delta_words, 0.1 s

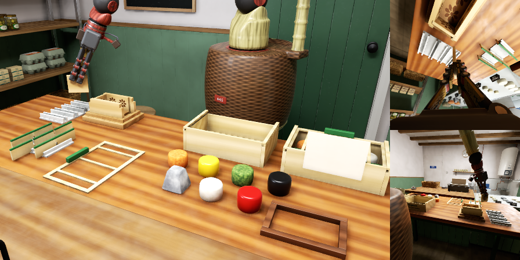R -415 302 1138, -45 89 -3, 17 5 -98, 7. Base. Camera 472, 0 41 91, 100 0 0

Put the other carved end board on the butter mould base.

R right 30 near 2 tipaway 1 ccw 10 close 7 B500500500
